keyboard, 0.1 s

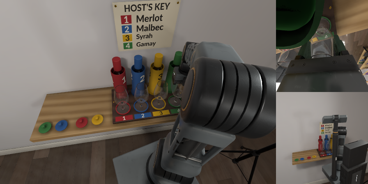R 203 460 410, 0 100 -1, 100 0 -1, 63. Base. Camera 592, 0 77 64, 100 0 0

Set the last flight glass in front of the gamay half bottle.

> z13
